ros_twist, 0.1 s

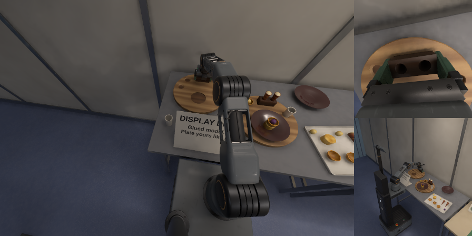R 729 121 47, 39 0 -92, 1 -100 0, 90. Base. Head 9 57. Camera 8 178 643, 53 9 -84, 16 -99 0

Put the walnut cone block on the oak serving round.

twist: {linear: {x: 0.000, y: 0.000, z: 0.000}, angular: {x: 0.00, y: 0.00, z: 0.00}}
gripper: {position: 0.094}
cmd_vel: {linear: {x: 0.000, y: 0.000}, angular: {z: 0.00}}
head: {pan: 0.00, tilt: 0.00}
